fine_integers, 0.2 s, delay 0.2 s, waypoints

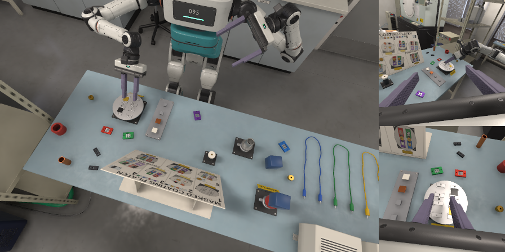R 554 -213 111, 57 -3 -82, -6 -100 0, 43. L 368 183 340, 53 -77 -35, -70 -64 33, 128. Base. Camera 982 147 910, -40 -5 -92, -23 97 4
55404,-21251,11093,29797,-890,9327,4261,36752,18315,33953,20357,-6361,11643,12800,0,0,0

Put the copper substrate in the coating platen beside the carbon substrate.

58777,-12297,10148,29719,-981,9343,4261,36778,18326,33946,20347,-6360,11635,12800,20,0,-1
